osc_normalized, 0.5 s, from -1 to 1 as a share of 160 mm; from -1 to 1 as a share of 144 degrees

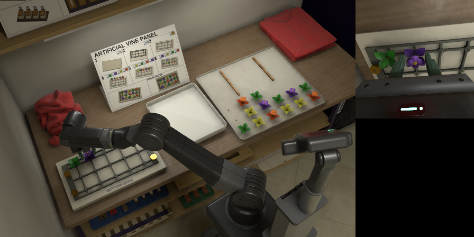R 607 427 67, 0 0 -100, -11 -99 0, 44. Base. Camera -439 561 1520, 53 -30 -79, -55 -84 -5

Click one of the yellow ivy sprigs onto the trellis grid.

[-0.008, -0.020, 0.172, 0.000, 0.000, 0.000, 0.20, 0.000, 0.000, 0.000]
